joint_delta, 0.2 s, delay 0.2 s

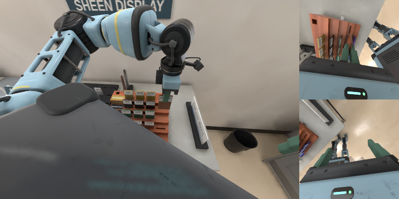R joints 115 56 -79 126 -68 103 -107, 317 -235 345, 0 0 -100, 1 -100 0, 110. L joints 117 39 -92 120 -72 93 21, 345 141 304, -1 2 -100, -87 -49 0, 5. Torso joints 513. Base. Head 33 47. Camera 84 44 588, 57 37 -73, 55 -83 0

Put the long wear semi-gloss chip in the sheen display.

R500499500499500500500500 L466504480518456474509495
